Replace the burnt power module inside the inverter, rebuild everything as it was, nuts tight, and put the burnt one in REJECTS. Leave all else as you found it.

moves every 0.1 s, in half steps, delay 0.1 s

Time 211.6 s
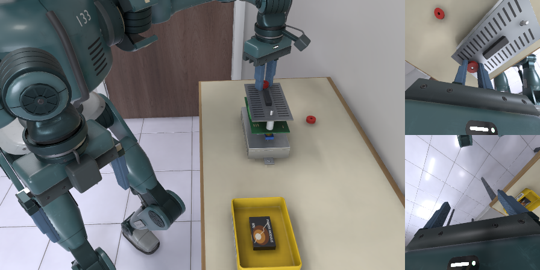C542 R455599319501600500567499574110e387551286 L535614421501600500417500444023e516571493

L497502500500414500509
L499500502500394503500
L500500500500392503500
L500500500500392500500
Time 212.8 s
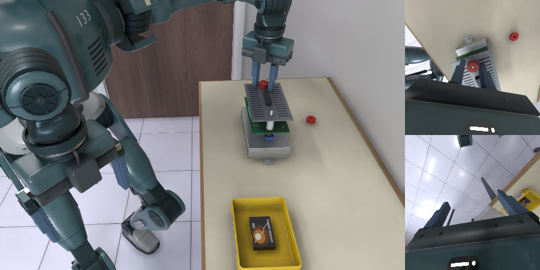C542 R455599319501600500567499574110e387551286 L535614421500600500593500463032e516572493

L500500500499394502500
L500500500499394502500
L499500502500392500500e502494501
L500500500500392500500
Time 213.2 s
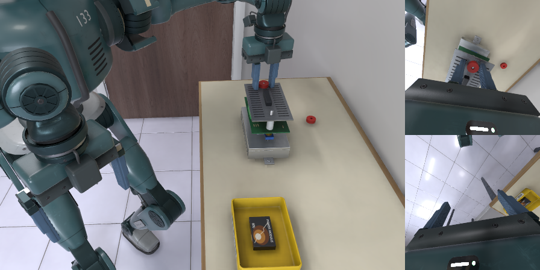C542 R455599319501600500567499574110e387551286 L535614421500600500592500539032e516572493

L500500500500392500500
L500500500499394502500
L500500500499394502500
L500500500500394500500
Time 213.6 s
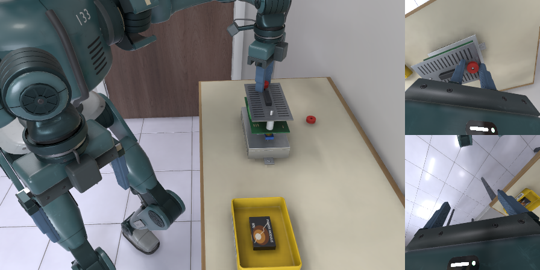C542 R455599319501600500567499574110e387551286 L535614421500600500537500593032e516571493

L500500500500392500500
L500500500499392502500
L500500500499392502500
L500500500500394500500
